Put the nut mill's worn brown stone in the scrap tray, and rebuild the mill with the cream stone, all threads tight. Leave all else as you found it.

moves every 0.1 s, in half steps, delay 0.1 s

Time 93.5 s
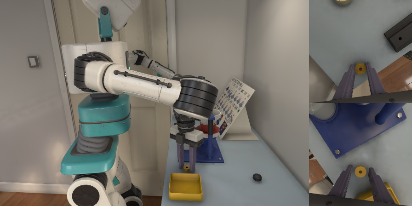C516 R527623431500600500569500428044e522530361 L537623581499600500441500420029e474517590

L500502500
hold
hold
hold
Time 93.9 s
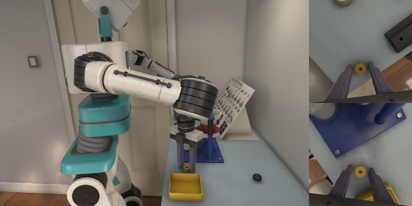C516 R527623431500600500569500428044e522530361 L538624581500600500441500419044e473518590

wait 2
L500480500
L501460497500500500503
L502450484500504500500
L506446467500508500500
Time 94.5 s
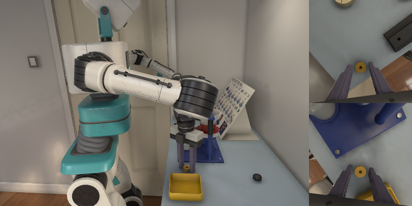C516 R527623431500600500569500428044e522530361 L538619581500600500441500419044e472517591

L511440445501514502500
L514434427501518502500
L516434415500522500500
L517438412500524500500
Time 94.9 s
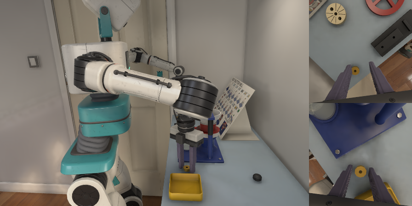C516 R527623431500600500569500428044e522530361 L540606570500600500433500426047e472513591

L516442410500526500500e540472481
L517442408498526501500e544470477
L517444406499528503500e550468470
L517446406499530503500
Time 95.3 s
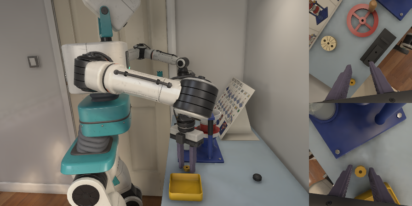C516 R527623431500600500569500428044e522530361 L543594553501600501422501438047e480508587

L517448406500532500500
L518448405500532500500
L518450405498530501500
L519454403498530501500e552470448
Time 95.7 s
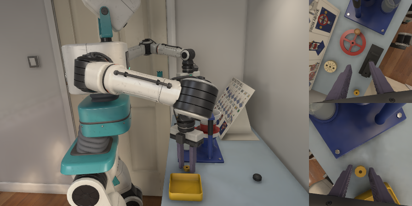C516 R527623431500600500569500428044e522531361 L547581529500600501408500460047e492501578

L519456401500530500500e552466439
L519456401500530500500
L519460401498530501500
L519464401497528499500
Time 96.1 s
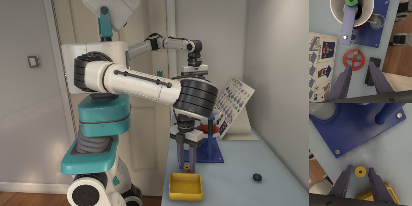C516 R527623431500600500569500428044e522530361 L552570507500600501402500483047e504495564

L520470398499524498500e542482419
L519476396500522500500e538484415
L519488401500520500500e534496416
L517504412499518498500e529508425
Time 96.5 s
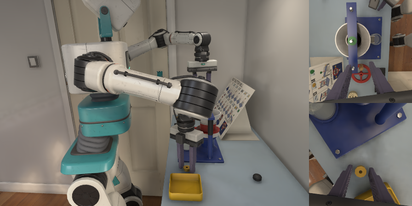C516 R527623431500600500569500428044e522530361 L556563485500600501400500502047e514492546

L513526438499512498500e521516448
L509540464497508499500e514522472
L505548485e509522490
L501548497
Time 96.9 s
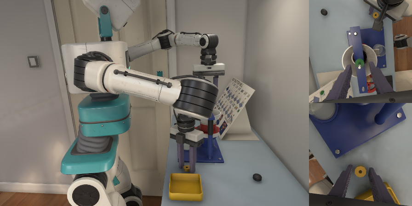C516 R527623431500600500569500428044e522530361 L558568471500600501401500513047e519495534

L500534500
L500514500
L500504500
hold
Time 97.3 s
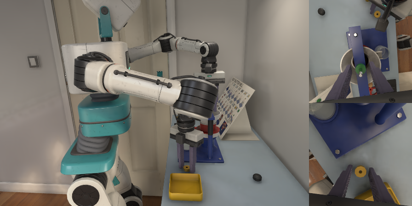C516 R527623431500600500569500428044e522530361 L559575470500600500401500513047e520498534

L500500500500502500460
L500500500500502500460
L500500500500500500460
hold
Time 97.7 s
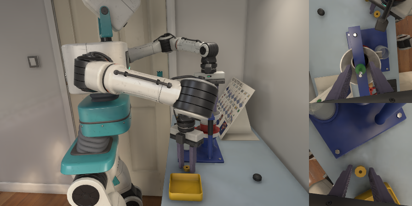C516 R527623431500600500569500428044e522530361 L559575470500600500401500514047e520498534

hold
L500500500500500500470
hold
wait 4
R500478500 L500478500
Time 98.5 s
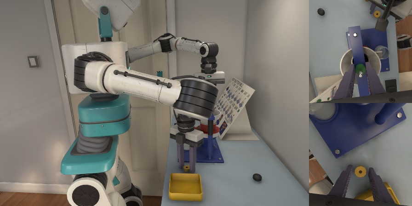C516 R527623431500600500569500428044e522530361 L559576470500600500401500513028e520498534

R501450502500500500540 L500454500
R502422504500502500540 L500434500
R502404504500504500540 L499428503
R505394507500504500540 L495440509e489466505
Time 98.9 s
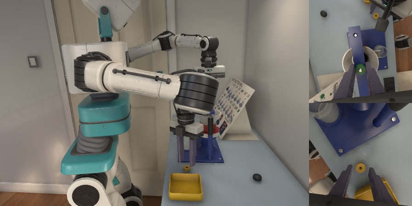C516 R527613432500600500569500427050e522525360 L559567470500600500401500513028e519495534

R509394511500504500540 L490460522
R514394518501506502538 L478484546
R520396526499506503500e510444524 L471506569
R528402536498506501500e515442539 L470524587
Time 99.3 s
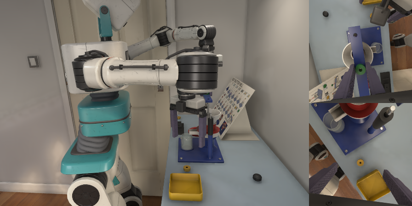C516 R529590434500600501566500425128e523514359 L556558475500600500401500513028e516490539

R535408546500506500500 L469536596
R546422557500508500500 L474546598e461520582
R554440566500506500500 L480550596e460522574
R561464576500506500500 L483554594e459528567
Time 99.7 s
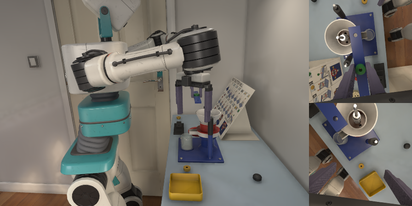C516 R537569444500600500562500421128e526503369 L550565495500600499401501513028e508494558

R565486581500506500500 L485556593e456532564
R567512580500506500500 L492558593e455534558
R563534576 L496558593e455532552
R548548558501504497500 L500560591
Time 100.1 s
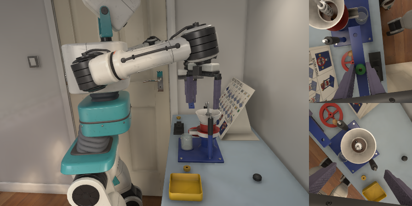C516 R551565461499600500558500419128e531501389 L547578516500600499401500513028e498501573

R531554537 L502560591
R518552516 L505562589
R506544504 L510562589502500499500
R502530499 L513564586e480520515
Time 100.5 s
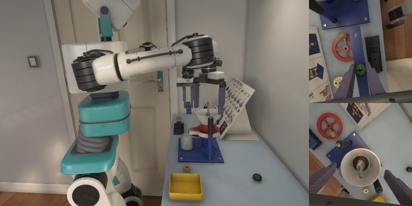C516 R558576470499600500557500418128e532507400 L547592536500600499401500513028e489508582

R500516500501500497460 L514566585
R500506500500500500460 L520566583
R500502500500500500460 L521568580
L523564569
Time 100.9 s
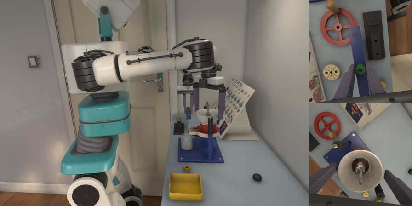C516 R559580470500600500557500418128e532509400 L550607555500600500401500514028e486514584

L520558552
R499500498500500500460 L514548529
R499500498500500500490 L507538510
R500500500500500500490 L503522501
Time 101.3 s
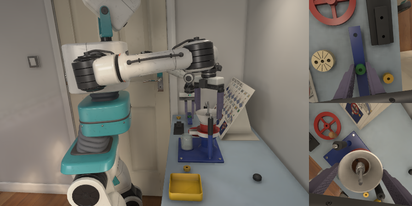C516 R559580470500600500557500418111e532509400 L554619567499600500401499513028e488520582

R500500500500500500490 L500510500500500500519
L500504500
hold
hold
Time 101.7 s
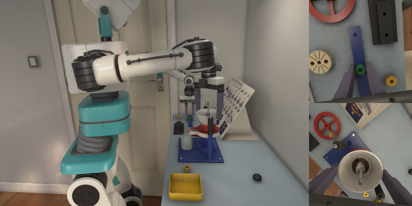C516 R559580470500600500557500418111e532509400 L554623568500600500401500514028e489522582

hold
hold
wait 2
R500480500 L500480500
R500458500 L499458498e494478507
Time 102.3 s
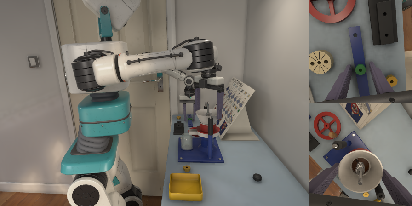C516 R559580470500600500557500418111e532509400 L554624567500600500401500514047e489522582

R500436500 L501448487500498500500e492470506
R500424500 L501448471500494500500
R500418500 L503438451500488500500
R499420498 L502430434500482500500
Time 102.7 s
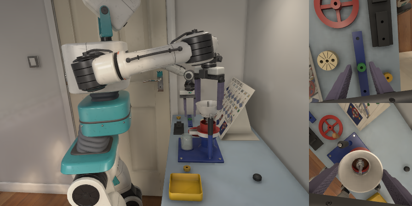C516 R559568470500600500557500418111e532503400 L555613564500600500401500511047e488517583

R500424500500504500500 L502424423500478500500
R503432497500514500500 L502424419501476502500e523464482
R512450486500532500500 L503426416499474503500e526464478
R525472472500552500500 L503428416498470501500e527468476
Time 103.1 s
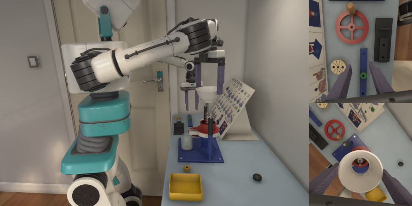C516 R559551470500600500553500415111e530495402 L555597548500600500400501496047e490510581

R536494461500576500500 L503430414500468500500e531466470
R542510456500594500500 L504432413500468500500e535464464
R542518456500602500500 L504434412498468501500e537464458
R535526459500604500500 L503436410498468501500
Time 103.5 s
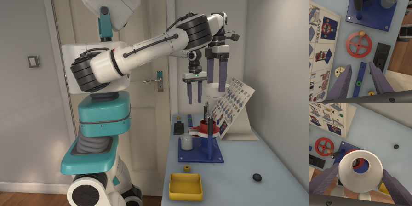C516 R566549462500600500501500400111e529493398 L556581530501600501404501473047e497502574

R531530465499602498500 L503440410500466500500
R528530469499602498500 L504440407500466500500
R527530471500604500500 L505446404498468501500e535464435
R526532474500604500500 L504452403498468501500e535464429
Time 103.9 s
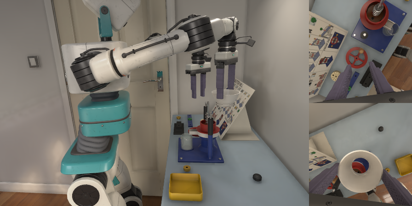C516 R572554455500600500437500422111e530495393 L557569512500600501412501452047e505495563

R522534475499602498500 L505460398500470500500e533472425
R521534478499602498500 L504470396500472500500e533480419
R519536479500604500500 L504492403498476501500e528490423
R517536480500604500500e502508495 L504514413498480501500
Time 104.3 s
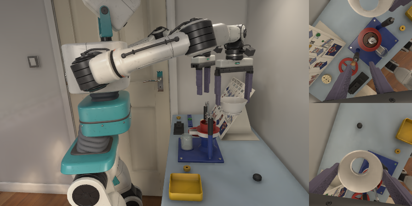C516 R578562449500600500400500500111e530498391 L558559487500600501428500431047e512488546

R518536481499604498500e499502494 L502544434499482498500
R516536482499604498500 L502566454499484498500
R515538485502602499500 L502584473499486498500
R513540486502602499500 L502588488497490499500
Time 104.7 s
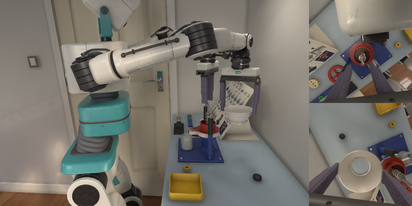C516 R582571444500600500430500571111e531500390 L558567472500600501438500421047e518491534

R513542486500604500500 L500576496498496501500
R512542486498604501500 L500556500
R511544489499604498500 L500534500e502510499
R510546487499604498500 L500514500499500498460
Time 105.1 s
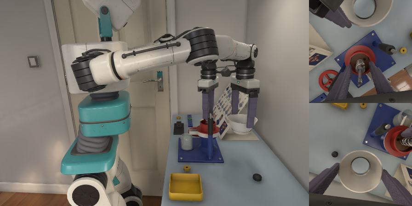C516 R585580441500600500501500600111e531503390 L558583470499600500442500418047e520500532

R510548487500604500500 L500504500499500498460
R509550492500602500500 L501500502500500500460
R508556492500602500500
R506558493500604500500
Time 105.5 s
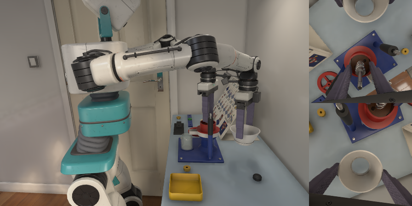C516 R587591439500600500572500570111e532508390 L559585470500600500442500418047e520500532

R504566494500604500500e504528514 L499500498500500500472
R505572496499598498500e504528520
R503566497499570498500 L500500500
R500552500500540500500
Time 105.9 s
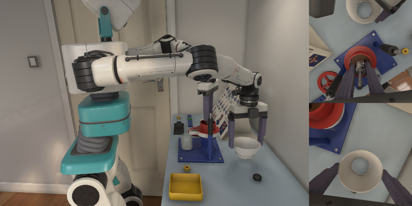C516 R589606437500600500600500499111e533514393 L559585470500600500442500418026e520500532

R500530500500518500500
R500516500500506500517
hold
hold
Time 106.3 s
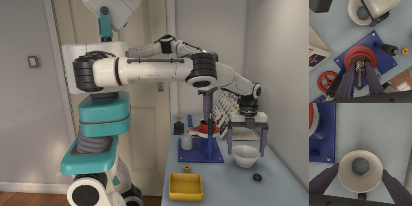C516 R589614437500600500598500480111e533519395 L559585470500600500442500418026e520500532

hold
hold
hold
R500478500500498500500 L500480500
R498452501500490500460 L500458500
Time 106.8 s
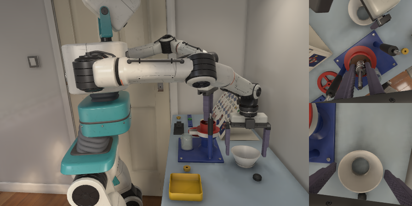C516 R589614437500600500598500480128e533519395 L559585470500600500442500418026e520500532

R495424504500458500500 L500438500
R491410508500422500500 L498426501
R488412514500402500500 L500418500e488458498
R485422515501396502500 L500420500e487456495
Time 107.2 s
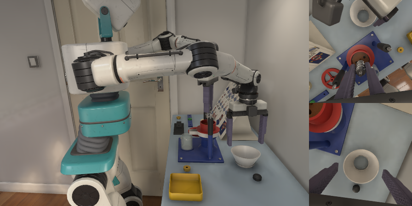C516 R588599438500600500599499512107e532510392 L559573470500600500442500418026e519495533

R484430518499396503500 L499424498
R482436519500396500500 L498432501
R483440520500394500500 L494456516
R482444519500394500500 L487486531
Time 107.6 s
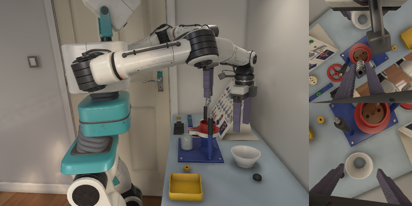C516 R585585442500600500569500573088e531503390 L558558470500600500442500418026e516487532

R482448523500396500500 L477520553
R480450524500396500500 L471542571e480510571
R478452525501394502500 L467560577e476518577
R477454523499394503500 L467568575e477526573
